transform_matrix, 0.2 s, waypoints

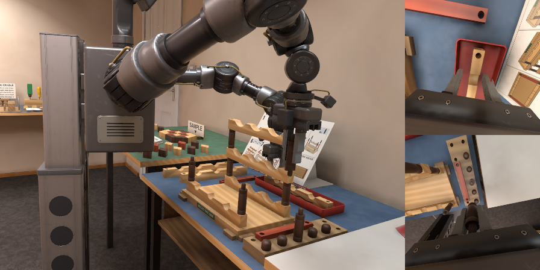R 440 -361 252, 0 0 -100, 27 -96 0, 22. L 635 90 57, 0 0 -100, 98 20 0, 44. Base. Camera 44 -1050 439, 24 95 -19, 97 -24 5
right matrix: 0.962 0.274 -0.001 0.440 0.274 -0.962 0.002 -0.361 0.000 -0.002 -1.000 0.252; gripper: 0.022
left matrix: -0.198 0.980 0.001 0.635 0.980 0.198 0.005 0.090 0.005 0.002 -1.000 0.057; gripper: 0.044
base: 0.000 0.000 0.000

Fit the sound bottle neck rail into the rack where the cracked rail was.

right matrix: 0.962 0.274 0.000 0.440 0.274 -0.962 0.001 -0.360 0.000 -0.001 -1.000 0.253; gripper: 0.000
left matrix: 0.014 1.000 0.002 0.611 1.000 -0.014 0.005 0.114 0.005 0.002 -1.000 0.066
